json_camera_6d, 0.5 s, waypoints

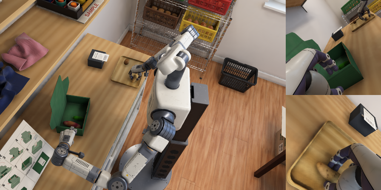R -64 -130 1979, -15 59 79, -96 -29 3, 28, tips 15 24 124, 24 67 125, 6 67 126, -10 40 66, -22 39 59. L -402 242 1495, -11 19 98, -14 97 -20, 34, tips 15 -22 124, 23 -71 125, 6 -72 126, -10 -40 66, -21 -39 59. Base. Camera 2366, 15 -59 -79
{"right": {"position": [-0.064, -0.130, 1.979], "rotation": [-0.247, 0.753, -0.610, -0.957, -0.287, 0.034], "gripper": 0.028, "thumb": [0.015, 0.024, 0.124], "index": [0.024, 0.067, 0.125], "middle": [0.006, 0.067, 0.126], "ring": [-0.010, 0.040, 0.066], "little": [-0.022, 0.039, 0.059]}, "left": {"position": [-0.402, 0.242, 1.495], "rotation": [0.985, 0.156, 0.076, -0.138, 0.969, -0.203], "gripper": 0.034, "thumb": [0.015, -0.022, 0.124], "index": [0.023, -0.071, 0.125], "middle": [0.006, -0.072, 0.126], "ring": [-0.010, -0.040, 0.066], "little": [-0.021, -0.039, 0.059]}, "base": [0.000, 0.000, 0.000]}

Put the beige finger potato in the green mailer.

{"right": {"position": [-0.064, -0.130, 1.979], "rotation": [-0.247, 0.753, -0.610, -0.957, -0.287, 0.034], "gripper": 0.010, "thumb": [0.016, 0.039, 0.121], "index": [0.023, 0.058, 0.124], "middle": [0.006, 0.059, 0.123], "ring": [-0.010, 0.040, 0.063], "little": [-0.021, 0.040, 0.057]}, "left": {"position": [-0.402, 0.242, 1.495], "rotation": [0.985, 0.155, 0.075, -0.137, 0.969, -0.204], "gripper": 0.034, "thumb": [0.015, -0.022, 0.124], "index": [0.023, -0.071, 0.125], "middle": [0.006, -0.071, 0.125], "ring": [-0.010, -0.040, 0.067], "little": [-0.021, -0.039, 0.060]}, "base": [0.000, 0.000, 0.000]}
